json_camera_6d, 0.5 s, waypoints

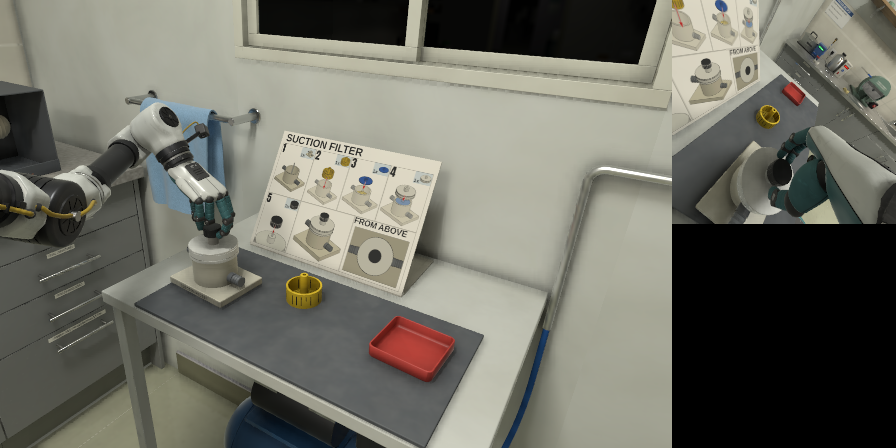R -252 7 968, -4 91 42, 88 23 -42, 40, tips 15 19 124, 24 74 126, 6 74 125, -10 40 66, -21 39 59. Base. Camera 568, 4 -91 -42
{"arm": {"position": [-0.252, 0.007, 0.968], "rotation": [0.473, -0.356, 0.806, 0.881, 0.228, -0.416], "gripper": 0.040, "thumb": [0.015, 0.019, 0.124], "index": [0.024, 0.074, 0.126], "middle": [0.006, 0.074, 0.125], "ring": [-0.010, 0.040, 0.066], "little": [-0.021, 0.039, 0.059]}, "base": [0.000, 0.000, 0.000]}

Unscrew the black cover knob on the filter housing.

{"arm": {"position": [-0.251, 0.006, 0.967], "rotation": [0.457, -0.356, 0.815, 0.888, 0.225, -0.400], "gripper": 0.030, "thumb": [0.015, 0.024, 0.124], "index": [0.024, 0.068, 0.126], "middle": [0.006, 0.069, 0.125], "ring": [-0.010, 0.041, 0.065], "little": [-0.021, 0.039, 0.059]}, "base": [0.000, 0.000, 0.001]}
